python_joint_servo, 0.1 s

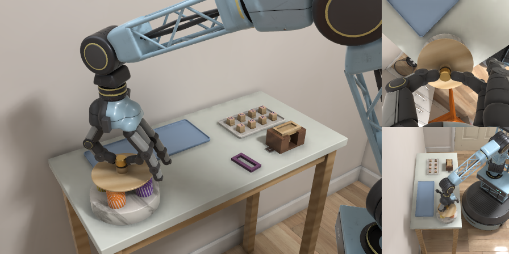R joints -27 22 -35 96 13 67 165, 699 -1 122, 0 0 -100, -100 -6 0, 23, tips 0 -25 157, 30 101 174, 0 21 159, -30 95 176. Torso joints 272. Camera 368 702 676, 19 -83 -52, -98 -22 -1
arm.servo_j([-0.463, 0.381, -0.603, 1.669, 0.233, 1.165, 2.885])
arm.gripper.move(0.023)
arm.move_thumb(0.000, -0.025, 0.157)
arm.move_index(0.030, 0.101, 0.174)
arm.move_middle(0.000, 0.021, 0.159)
arm.move_ring(-0.030, 0.095, 0.176)
torso.move(0.272)

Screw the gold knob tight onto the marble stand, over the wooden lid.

arm.servo_j([-0.449, 0.377, -0.583, 1.669, 0.224, 1.164, 2.794])
arm.move_thumb(0.000, -0.026, 0.157)
arm.move_middle(0.000, 0.022, 0.159)
arm.move_ring(-0.030, 0.094, 0.176)
